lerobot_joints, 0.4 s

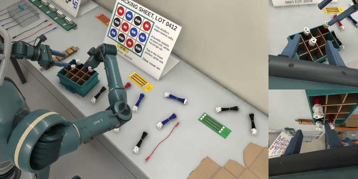R joints 59 15 -58 70 -99 64 126, 570 41 149, 13 68 -73, -99 0 -17, 52. L joints 53 60 -72 119 40 -34 -147, 500 138 161, 64 -52 -57, -63 -77 1, 60. Torso joints 415. Base. Camera -141 -638 1132, 53 32 -78, 51 -86 0
{"right_j1.pos": 59.3, "right_j2.pos": 15.2, "right_j3.pos": -57.9, "right_j4.pos": 70.3, "right_j5.pos": -99.3, "right_j6.pos": 64.1, "right_j7.pos": 125.9, "right_grip.pos": 47, "left_j1.pos": 52.7, "left_j2.pos": 59.9, "left_j3.pos": -72.4, "left_j4.pos": 119.0, "left_j5.pos": 40.5, "left_j6.pos": -34.2, "left_j7.pos": -147.1, "left_grip.pos": 54, "t1.pos": 415.1, "forward.pos": 0.0, "left.pos": 0.0, "turn_left.pos": 0.0}

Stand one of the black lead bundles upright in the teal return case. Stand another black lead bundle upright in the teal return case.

{"right_j1.pos": 55.9, "right_j2.pos": 29.5, "right_j3.pos": -56.4, "right_j4.pos": 79.8, "right_j5.pos": -100.0, "right_j6.pos": 61.5, "right_j7.pos": 108.7, "right_grip.pos": 54, "left_j1.pos": 54.6, "left_j2.pos": 40.7, "left_j3.pos": -72.3, "left_j4.pos": 111.1, "left_j5.pos": 32.1, "left_j6.pos": -44.5, "left_j7.pos": -140.9, "left_grip.pos": 54, "t1.pos": 415.2, "forward.pos": 0.2, "left.pos": 0.1, "turn_left.pos": 0.0}
